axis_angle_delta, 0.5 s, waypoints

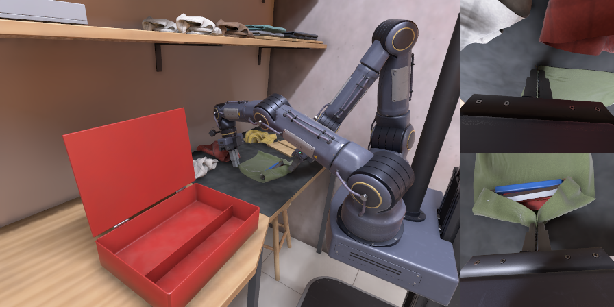R 363 -71 37, 47 -5 -88, -11 -99 0, 2. L 582 0 20, -31 2 -95, -9 -100 1, 3. Base. Camera 57 845 471, 51 -77 -38, -83 -56 2

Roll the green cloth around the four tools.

right position: -1.6 0.1 -0.1; rotation: 0.14 0.97 -0.18 1.9; gripper: 3.0
left position: 0.0 -0.1 0.0; rotation: 0.20 -0.98 -0.04 0.1; gripper: 0.4
base: 0.0 0.0 0.0
